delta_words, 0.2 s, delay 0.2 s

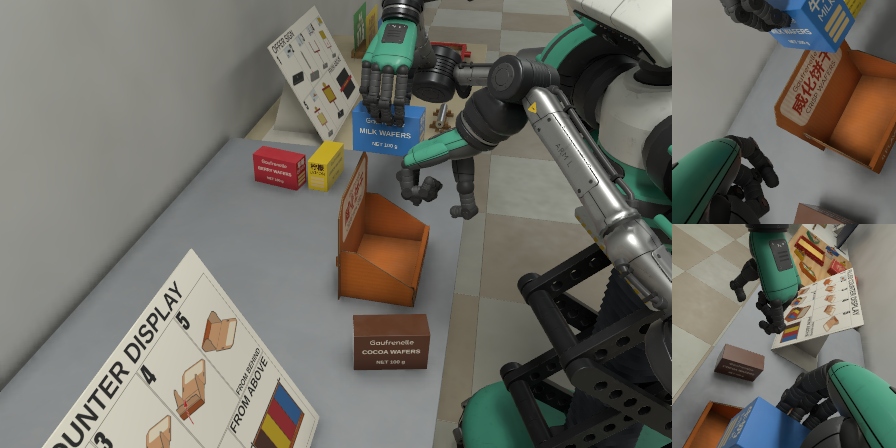R 100 384 904, 5 100 -3, -34 -1 -94, 40, tips 14 18 124, 21 73 125, 4 74 125, -13 74 122, -27 70 109. L 131 444 695, -3 99 -16, 77 -8 -63, 29, tips 16 -16 107, 16 -77 107, 6 -44 74, -10 -41 66, -21 -39 60. Base. Camera 683, 0 55 83, 100 1 0

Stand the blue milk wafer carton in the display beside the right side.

R right 45 down 73 away 34 cw 1 tipright 1 close 15t500520496i500489498m500493498r500497500l500500500 L right 0 tipaway 0 close 1t500500499i499500500m500500500l500500500 B500500500
